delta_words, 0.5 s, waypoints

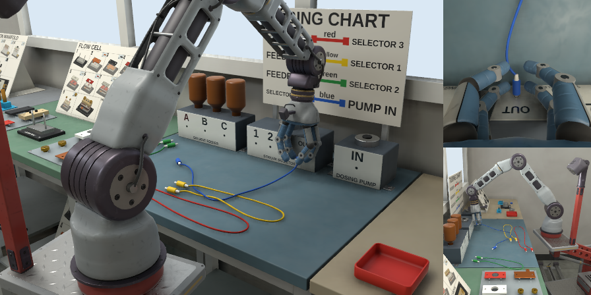R 181 461 1144, -9 99 -11, -77 0 64, 20, tips 18 -18 147, 18 18 146, -18 19 147, -18 -19 147. Base. Camera 512, -1 35 94, 100 3 0

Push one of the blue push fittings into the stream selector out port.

R left 6 near 6 open 1t500500500i500501500m500499500r500501500 B500500500
